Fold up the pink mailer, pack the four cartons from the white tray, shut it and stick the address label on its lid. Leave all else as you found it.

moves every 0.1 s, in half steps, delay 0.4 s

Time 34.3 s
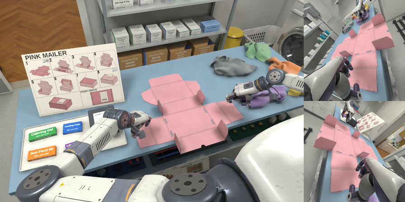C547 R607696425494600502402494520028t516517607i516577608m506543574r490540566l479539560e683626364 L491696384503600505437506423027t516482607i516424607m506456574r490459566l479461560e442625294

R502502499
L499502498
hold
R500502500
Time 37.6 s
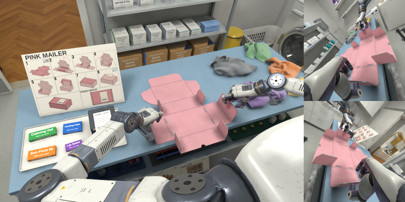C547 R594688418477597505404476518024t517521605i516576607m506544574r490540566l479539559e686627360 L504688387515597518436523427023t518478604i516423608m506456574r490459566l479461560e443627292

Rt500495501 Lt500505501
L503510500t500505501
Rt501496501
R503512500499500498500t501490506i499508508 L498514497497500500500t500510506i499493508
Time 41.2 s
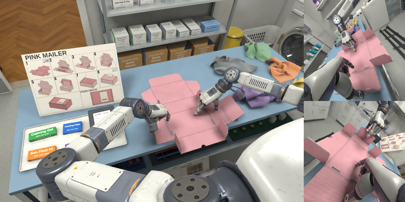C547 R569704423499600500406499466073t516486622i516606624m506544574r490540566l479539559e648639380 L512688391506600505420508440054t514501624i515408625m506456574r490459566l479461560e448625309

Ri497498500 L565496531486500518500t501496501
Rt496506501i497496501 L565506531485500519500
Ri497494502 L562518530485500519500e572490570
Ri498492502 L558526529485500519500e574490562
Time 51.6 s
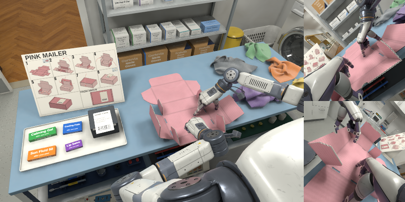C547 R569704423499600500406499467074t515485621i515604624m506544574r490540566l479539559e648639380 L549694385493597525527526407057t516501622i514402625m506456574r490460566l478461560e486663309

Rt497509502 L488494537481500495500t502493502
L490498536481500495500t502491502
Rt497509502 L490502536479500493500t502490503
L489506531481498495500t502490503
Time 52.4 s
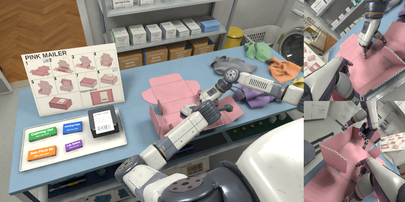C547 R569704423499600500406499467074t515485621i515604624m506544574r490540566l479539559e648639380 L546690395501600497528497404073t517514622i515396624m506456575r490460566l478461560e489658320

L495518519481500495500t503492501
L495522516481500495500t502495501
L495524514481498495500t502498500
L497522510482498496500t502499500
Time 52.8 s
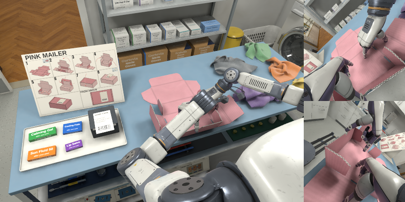C547 R569704423499600500406499467074t515485621i515604624m506544574r490540566l479539559e648639380 L545691397505599484528483405072t516513622i515396624m506456575r490460566l478461560e491655325

L497522510485500497500t502498500
L498522507485500497500t502497500
L499522506485498497500
L498526507
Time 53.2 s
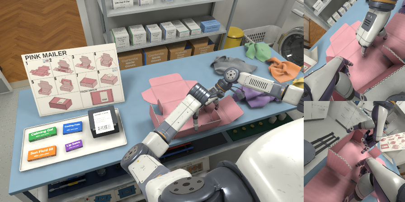C547 R569704423499600500406499467074t516485621i515605624m506544574r490540566l479539559e648639380 L545693398509595471526470408070t517511623i515396624m506456575r490460566l478461560e493654328

L496532508
Rt497508502 L496536508498500501500
L496540508
L495538506t499497501
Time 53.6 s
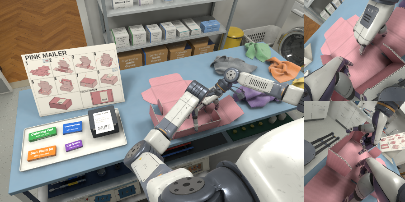C547 R569704423499600500406499467074t516485621i515605624m506544574r490540566l479539559e648639380 L546695398511592461525460412070t518511622i515396624m506456575r490460566l478461560e495653330

Li501496499
Rt498509502i502487503 Lt498497501
Li502494498
Li503493498
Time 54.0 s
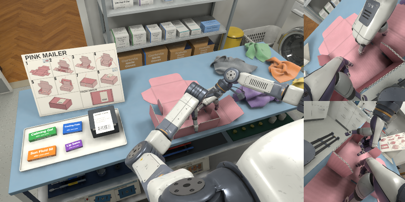C547 R569704422499600501406499467074t515485621i514604624m506544574r490540566l479539559e648639380 L546697399511592462525461412068t519511622i514398625m506456575r490460566l478461560e496653330

Li503492498
Lt498497500
R505528504t499517504i501484503 Li504491497
R506500501t500516503i501488502
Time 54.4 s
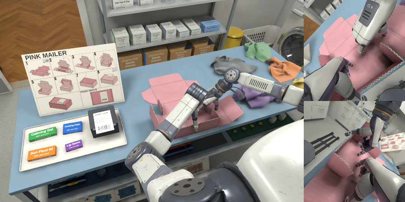C547 R569704422499600501406499467074t515485621i514604624m506544574r490540566l479539559e648639380 L546698399511593464525462411069t518511622i514398625m506456575r490460566l478461560e496653329

R506466501t501515503i501489502 Li505490496
R504430505499502498500t502509501i501493501 Lt498498501i505488496
R501410507496508501500t501512501i500489501m500500499 Li505486495
R505420509486524498500t500501500i500500499m500500501 Li505484495
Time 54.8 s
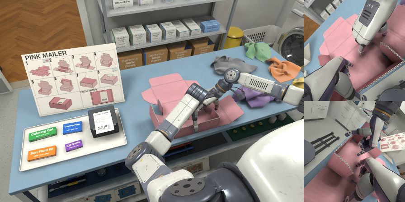C547 R569703422499600501406499467071t514487622i514603624m506544574r490540566l479539559e648639380 L546698399511593464526462411068t517510622i514399625m506456575r490460566l478461560e496654329

R510444513476542498500m500500501 Lt498496501i506484494
R512460516470556498500i500505499 Li505484494
R514470517466562499500e534482494 Lt497497500i505484494
R512480519466562501500 Li506483494
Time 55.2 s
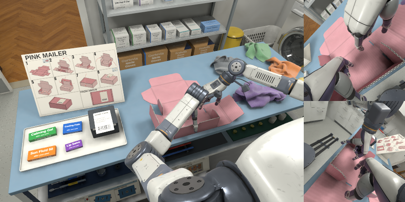C547 R570689422499600499404499471045t515505625i515587626m506544574r490540566l479539559e653635381 L546698399511593464526462411069t517512622i514400625m506456574r490460566l478461560e496654329

R510486525464564503500 Li506483493
R503496533462562507500 Li506483492
R499504538461562508500
R498508540462562509500
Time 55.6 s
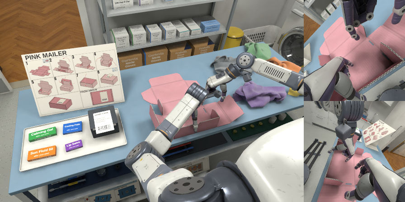C547 R573680422496598479400498510051t515501624i515592625m506544575r490540566l479539559e659631381 L546698399511593464526462411067t516510622i515398625m506456575r490460566l478461560e496654329

R498508537463560508500
R498508537462560509500 Li504489495
R494510538460560511500 Li504490495
R482516542459558512500e493508498
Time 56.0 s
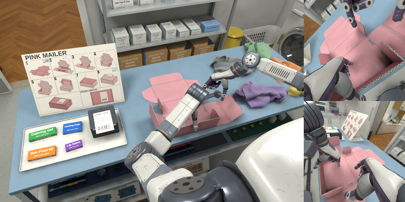C547 R573678427478589459414503552051t515501624i515592625m506544575r490540566l479539559e662631379 L546698399511593464526463411070t516509622i516392623m506456575r490460566l478461560e496654329

R472526545457554516500e478512504 Li503491496
R464538545455548514500e464520505
R464552541456540512500 Li503492496
R471574531458526502500 Li503492497
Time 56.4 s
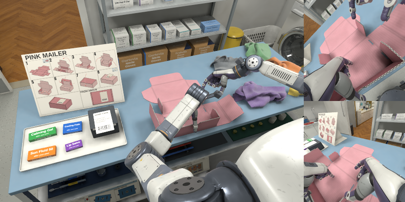C547 R571677433453574452443515580051t515501624i515592625m506544575r490540566l479539559e664633377 L546698399511593465526463411070t515509622i516392623m506456574r490460566l478461560e496654329

R484580518464514495500 Li503493497
R496560501477506493500
R504532489488502494500 Li503494497
R509512483492500496500
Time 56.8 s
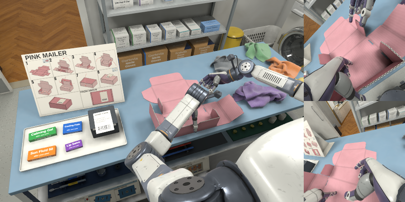C547 R564684440431553451467538587051t515501624i515592625m506544575r490540566l479539559e656636378 L546698399511593465526463411070t515509622i516392623m506456575r490460566l478461560e496654329

R510504480489500499500 Li503494498
R508496478490502500500i497495501 Li502494498
R510490474492504503500i497493502m500500499 Li502494498
R511488469498506507500i495491502 Li502496498
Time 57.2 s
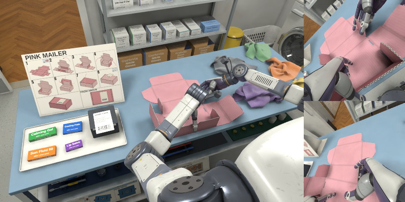C547 R563692440430548447472550582053t515501624i518595625m506544574r490540566l479539559e649639380 L546698399511593465526463411070t515509622i516393622m506456575r490460566l478461560e496654329

R512490463501506512500i494490502 Li501497499
R512494457505506516500i494490501 Lt501499501i501499500
R513498455509506518500i495490501 Li500500501
R513504452512506519500i495490500m500500501e555512450 Lt503498501i500502501
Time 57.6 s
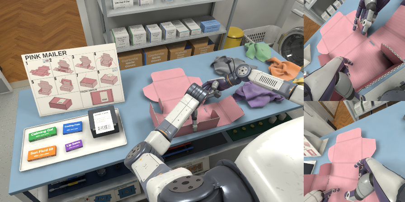C547 R564689436428545446472552581054t515501624i519598625m506544574r490540566l479539559e654639378 L546698399511593465525463410069t514509622i516394623m506456575r490460566l478461560e496654329

R512512450513506520500e548516448 Li500504501
R512518450513506520500i494493500 Lt503496501i499505502
R513524452513506520500 Li499507502
R512528457512504516500i493497499 Lt503497500i499509502
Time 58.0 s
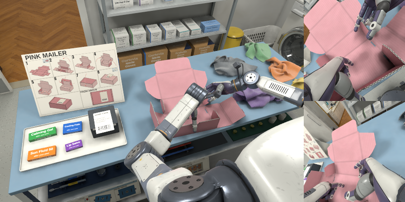C547 R566685428421540453470542585052t515501624i518593626m506544574r490540566l479539559e664641371 L546698400511593465525463410071t513512622i517396624m506456575r490460566l478461560e496654329

R511532461511502511500i493499499m499499500 Li499509502
R508534468510502510500i492502498 Li498510502
R508536474511502511500i491504498 Li498511503
R506536482517500512500i491506498m499500499 Li498512503
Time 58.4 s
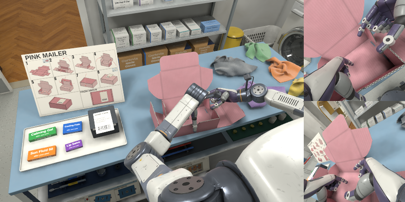C547 R568685419414534461468526591049t515501624i518587627m507544575r490540566l479539559e672645360 L546698399511593465525464410069t514510622i517396624m506456575r490460566l478461560e496654329

R505536491520500510500i490508498 Lt503499501
Ri490509497
Ri491509497 Li498511502
Rt494499500i491509497
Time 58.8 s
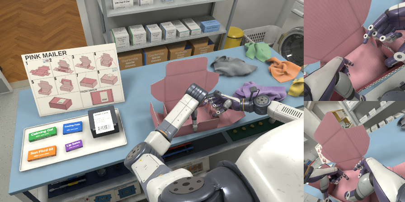C547 R569688413412531465467511594047t515501624i517584626m506543575r490540566l479539559e673652349 L546698400511593466525464410068t515510622i516397625m506456574r490460566l478461560e496654329

R504524505496502501500t493499500i491510497
Rt492499499i491511496m500500499 Li498510502
Rt490499499i490511496
Ri490511496
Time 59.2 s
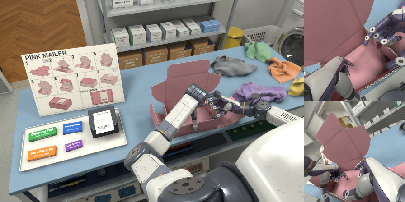C547 R569689412411531468466501594048t520502625i515587626m506544575r490540566l479539559e670657343 L546698400511593465524464410069t516511622i516398625m506456575r490460566l478461560e496654329

Rt489498499i490511496
Rt489498499i491511496
Rt488497498i490511496m500499498
Ri491511496
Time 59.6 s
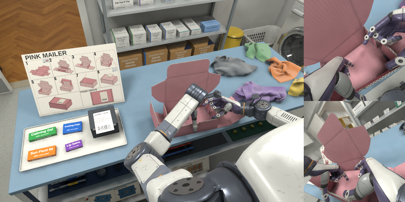C547 R569689412411531468466501594049t519503625i515589626m506544575r490540566l479539559e670657343 L546698399511593465524464410068t516511622i515400625m506456574r490460566l478461560e496654329

R505526506t488497498i491511496
Rt487496498m500498498 Lt503498500
Li499508501
hold
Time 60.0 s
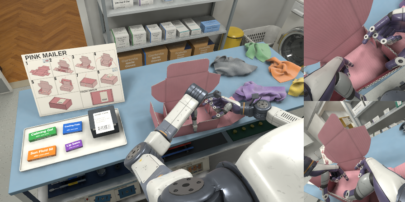C547 R569689412411531468466501594050t518503624i514592625m506544575r490540566l479539559e670657343 L546698399511593465524463410067t516511622i515400625m506456575r490460566l478461560e496654329

Rt488496499 Li499507501
Rt487496499i492509497
Ri492508497 Li499508502
Rt487498498
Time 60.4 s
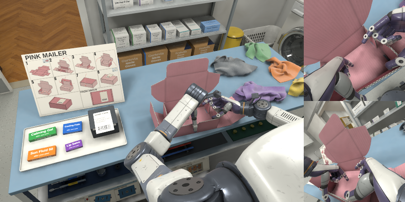C547 R569689412411531468467501594051t516502624i514593625m506543574r490540566l479539559e670657343 L546698400511593465524464410067t517510622i515400625m506456574r490460566l478461560e496654329

hold
Rt487499498i493505497
hold
Rt487499498i493505497
Rt487500498m500501500 Li500507501
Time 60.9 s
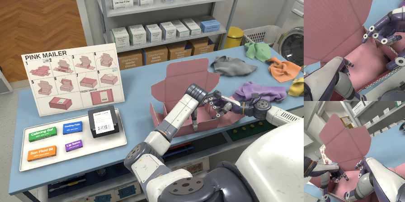C547 R569689412411531468467502594053t515500624i514594625m506543574r490540566l479539559e670657343 L546698400511593465524464410067t517510622i515401626m506456575r490460566l478461560e496654329

hold
Li500506501
Ri494506498
Rr499500501
Ri494505498m500500501 Li499507502
Li499508502
Ri494504498
Li499507501
Ri494504498 Li499506501
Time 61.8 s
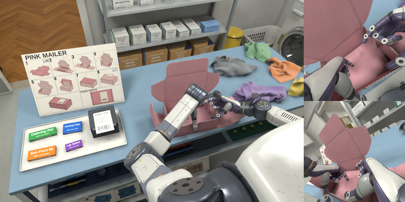C547 R569689412411531468467502594052t515501624i514594625m506544574r490540566l478539559e670657343 L545698400511593465525464410067t517510622i516400625m506456575r490460566l478461560e496654329

Li499505501
Ri494503498
Ri495503498
Li499504501
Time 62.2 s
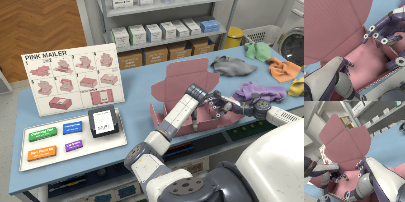C547 R569689412411531468467502594052t515501624i514594625m506543574r490540566l478539559e670657343 L545698400511593465525464410067t517510622i515401626m506456574r490460566l478461560e496654329

hold
Ri495505499 Li499503500
Li499502500
Li499502500
Li499502500
R506528505497500500500
Rr501500500
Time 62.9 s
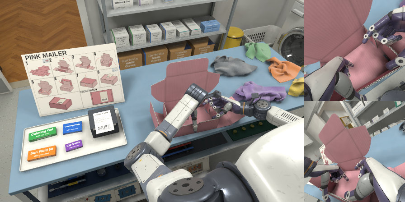C547 R569689412411531468467502594051t515501624i515592625m506543574r490540566l478539559e670657343 L546698399511593465525464410067t517510622i515400626m506456575r490460566l478461560e496654329

Ri495502499 Li499503501
Rm500501501 Li499504501
hold
Li499505501
hold
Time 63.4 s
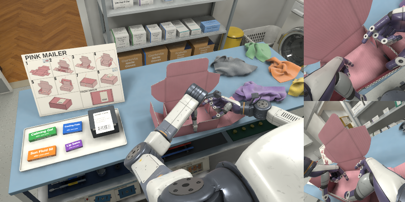C547 R569689412411531468467502594052t515501624i515593625m506543574r490540566l478539559e670657343 L546698399511593465525464410067t517510622i515400625m506456574r490460566l478461560e496654329

Ri495501498r499500500
Rt486498497 Li499506501
Rm500501502
hold
Rr500500499 Li499507502
R506528505i495504499 Lt501498501
Rt486496498 Li499508502
Rt486496498 Li500507501
Rt486497498m500501501
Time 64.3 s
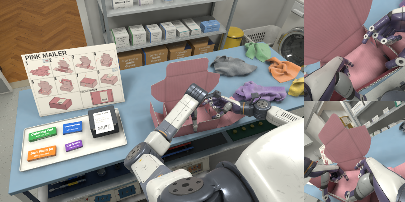C547 R569689412411531468467502594049t515503624i515591625m506544575r490540566l478539559e670657344 L546698399511593465525464410067t517510622i515400625m506456575r490460566l478461560e496654329

Rt487498498 Li500506501
Rr501500501
hold
Rt487498498m500501500
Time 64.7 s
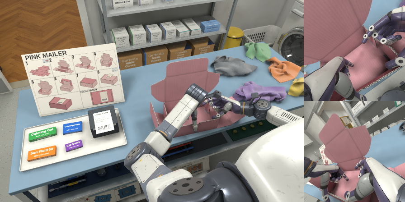C547 R569689412411531468467502594051t515502624i515593625m506544575r490540565l478539559e670657344 L546698399511593465525464410067t517510622i515400626m506456575r490460566l478461560e496654329

Li499507501
Rt487499498i495502499m499500500
Rr499500500 Li499508501
Li499509502
Ri494502499
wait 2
Rm501500500 Li500509502
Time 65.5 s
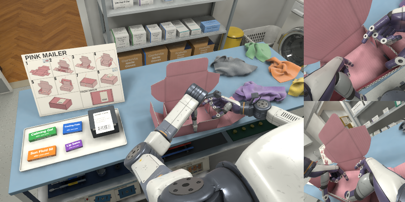C547 R569689412411531468467503594050t515503624i516593625m506544575r490540566l478539559e670657344 L546698399511593465525464410067t517510622i515400625m506456575r490460566l478461560e496654329

hold
Ri494501499
hold
Ri494502498
Rm499500500
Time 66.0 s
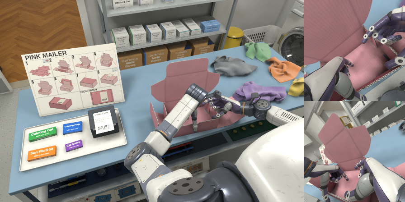C547 R569689412411531468467503594050t515503624i515593626m506544574r490540566l478539559e670656344 L546698399511593465525464410067t517510622i515400625m506456575r490460566l478461560e496654329

hold
hold
hold
hold
Ri494505499
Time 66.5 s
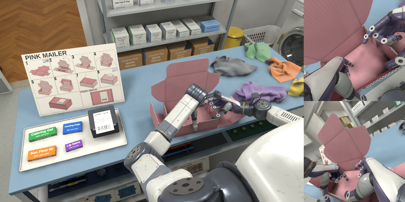C547 R569689412411531468467502594049t515503624i515591625m507543574r490540566l478539559e670656344 L546698399511593465525464410067t517510622i515400625m506456575r490460566l478461560e496654329

Rr501500501
Ri494504498m500500501
Ri494503498
hold
R502528503497504500500 L496520495
R498526501497512500500r499500500 L495496494
R497524500498514501500m500501500 L494464492490500500500
R500524500 L491426495496504498500t499500500i500497499e468468517
Rt491501499i494505498 L482414486503514498500t498503500i500488497e441458513
Rt491502499 L467422480512530496500t497503500i500488497e424466493
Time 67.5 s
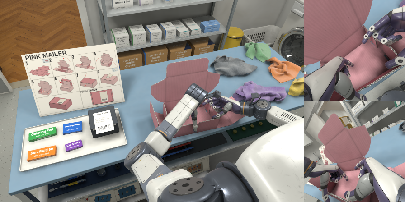C547 R569689412410532469468502595050t515502624i515592625m506543575r491540567l479539559e670656343 L545698399511593465525463410066t517510623i515401626m506456574r490460566l478461560e496654329

Rt492502499 L458434475518544494500t498503500i500492498
L452440474523552490500
Rt493502499m499500500r500500499 L449444474524554492500
L448446472524554492500e425490437
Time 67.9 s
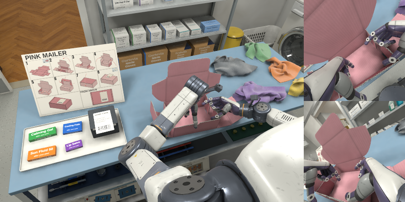C547 R568689412409532474473502596052t512500624i515592625m506544574r490540567l478539559e671656342 L543685396510592463521462410065t517509623i515403626m506456575r490460566l478461560e489649331

Rt494502500 L443452476525554490500e429490431
Rt494502500i493504498 L435464482526554488500
Rt494503500 L425482495526554488500
L414498506527554486500
